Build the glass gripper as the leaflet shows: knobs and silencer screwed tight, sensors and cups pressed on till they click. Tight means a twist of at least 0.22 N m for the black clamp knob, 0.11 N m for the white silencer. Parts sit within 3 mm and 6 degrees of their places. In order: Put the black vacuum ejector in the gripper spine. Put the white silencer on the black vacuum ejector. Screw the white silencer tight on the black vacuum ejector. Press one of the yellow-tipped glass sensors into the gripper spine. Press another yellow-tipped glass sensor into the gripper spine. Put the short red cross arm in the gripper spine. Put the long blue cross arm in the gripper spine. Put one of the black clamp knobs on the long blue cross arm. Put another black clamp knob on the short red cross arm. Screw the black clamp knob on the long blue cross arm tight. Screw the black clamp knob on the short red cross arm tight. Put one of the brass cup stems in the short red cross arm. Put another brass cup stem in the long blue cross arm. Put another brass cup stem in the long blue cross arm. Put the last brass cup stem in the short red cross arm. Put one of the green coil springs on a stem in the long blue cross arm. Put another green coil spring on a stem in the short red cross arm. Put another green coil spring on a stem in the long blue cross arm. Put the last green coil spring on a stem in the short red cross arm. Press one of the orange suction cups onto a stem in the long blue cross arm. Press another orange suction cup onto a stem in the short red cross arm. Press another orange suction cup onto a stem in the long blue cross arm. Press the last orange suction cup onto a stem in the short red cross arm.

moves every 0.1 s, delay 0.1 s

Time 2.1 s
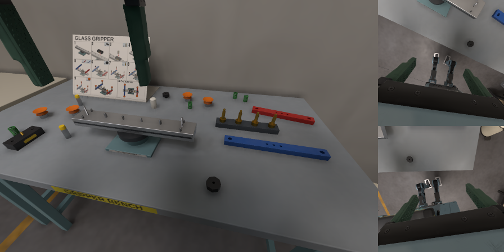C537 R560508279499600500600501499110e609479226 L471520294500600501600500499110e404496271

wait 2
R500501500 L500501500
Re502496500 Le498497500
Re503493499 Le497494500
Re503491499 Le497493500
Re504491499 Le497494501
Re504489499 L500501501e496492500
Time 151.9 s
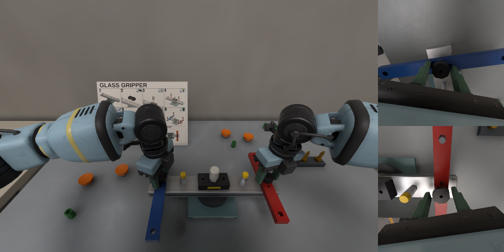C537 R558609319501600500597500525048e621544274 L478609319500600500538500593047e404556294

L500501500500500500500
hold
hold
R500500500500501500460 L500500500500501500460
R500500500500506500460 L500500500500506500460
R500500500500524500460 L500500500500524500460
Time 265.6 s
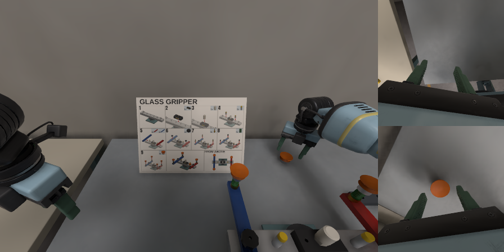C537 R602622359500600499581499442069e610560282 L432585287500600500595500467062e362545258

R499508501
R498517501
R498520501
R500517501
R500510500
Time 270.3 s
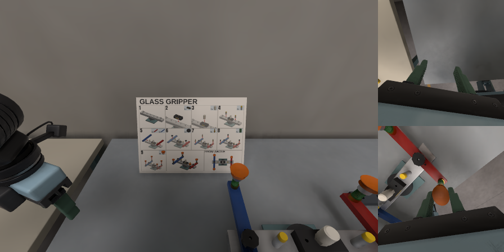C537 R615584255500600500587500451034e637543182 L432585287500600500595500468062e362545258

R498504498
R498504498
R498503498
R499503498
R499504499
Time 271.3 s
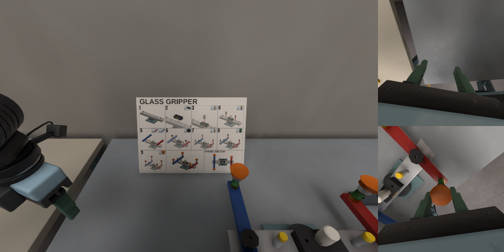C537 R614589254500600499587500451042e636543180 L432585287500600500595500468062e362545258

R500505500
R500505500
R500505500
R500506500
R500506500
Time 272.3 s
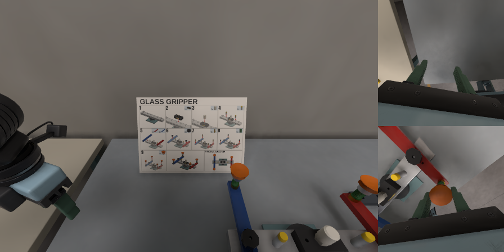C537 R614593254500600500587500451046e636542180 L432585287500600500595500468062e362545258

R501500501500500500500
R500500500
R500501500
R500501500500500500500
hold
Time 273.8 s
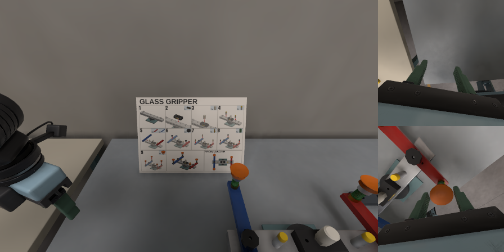C537 R614593254500600500587500451062e636542180 L432585287500600500595500468062e362545258

R500496500
R500488500499500501500
R497480505499499501500
R493473515499496500500
R489473526500494500500
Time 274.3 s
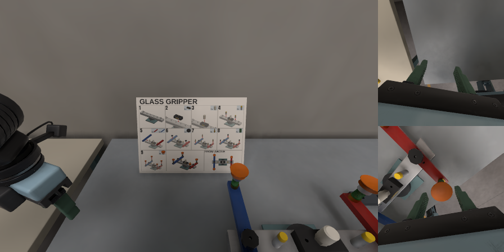C537 R614588255499600499588500452062e636542182 L432585287500600500595500468062e362545258

R485479536500493501500
R483484541500492501500
R481486543500491500500
R481487544500490500500
R482487544500491500500
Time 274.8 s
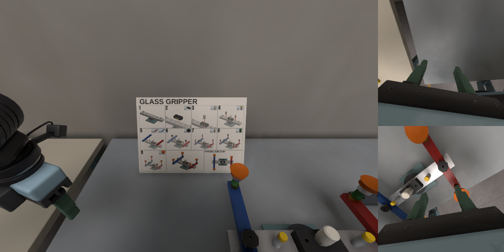C537 R606577273499600499593500464062e644544210 L432585287500600500595500468062e362545258

R482486543500491500500
R481486543501491500500e489503558
R483488539501491500500e488499547
R487491530500493500500
R492494519500496500500
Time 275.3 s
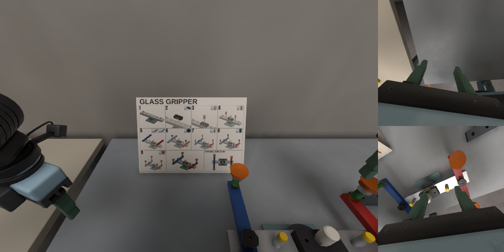C537 R596570296499600498598500481062e640546241 L432585287500600500595500468062e362545258

R497497509
hold
hold
hold
hold
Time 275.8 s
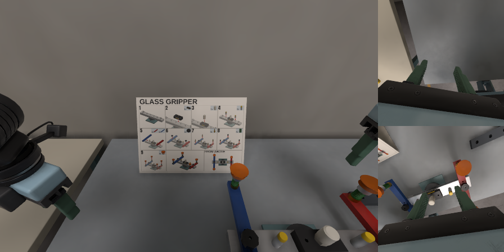C537 R594568302499600498599500484062e638546247 L432585287500600500595500467062e362545258

hold
hold
hold
hold
hold
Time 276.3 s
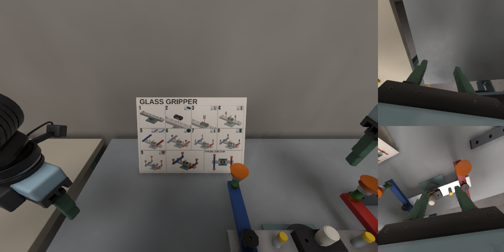C537 R594568301499600498599500484062e638546247 L432585287500600500595500468062e362545258

hold
hold
hold
hold
hold
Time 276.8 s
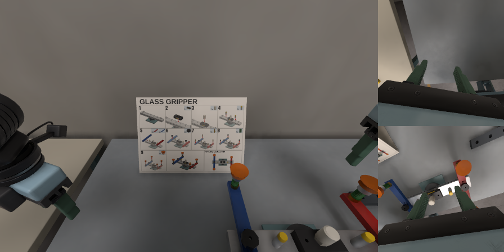C537 R594568301499600498599500484062e638546247 L432585287500600500595500468062e362545258

done
